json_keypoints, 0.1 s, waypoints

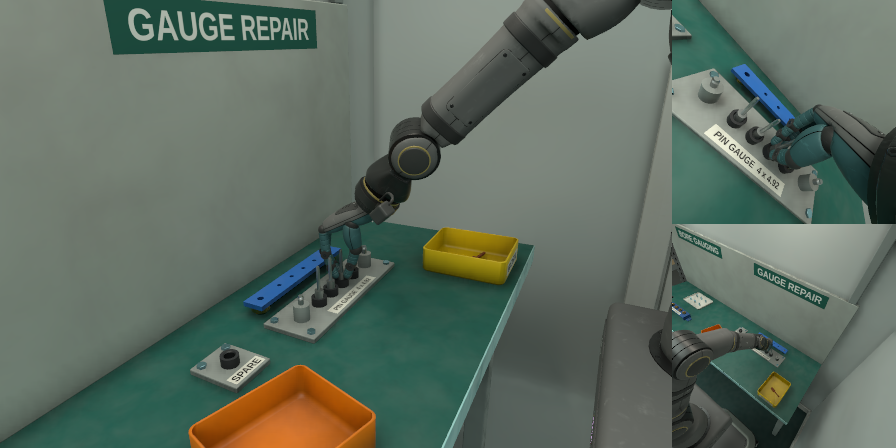R 524 1 833, 0 0 -100, 100 0 0, 4, tips 12 30 105, 20 46 106, 5 47 105. Base. Camera 199 552 1142, 48 -80 -35, -86 -51 -3
{"arm": {"points": [524.6, 1.0, 953.1, 512.5, 0.6, 833.1, 536.5, 0.7, 833.1], "thumb": [12.4, 30.1, 104.7], "index": [20.4, 46.2, 105.7], "middle": [5.5, 47.1, 105.4]}, "base": [0.0, 0.0, 0.000]}

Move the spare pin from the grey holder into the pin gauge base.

{"arm": {"points": [524.2, 0.8, 953.2, 514.3, 0.7, 833.2, 534.3, 0.8, 833.2], "thumb": [12.4, 30.1, 103.7], "index": [20.4, 45.2, 105.7], "middle": [5.5, 46.1, 105.4]}, "base": [0.1, -0.4, 0.000]}
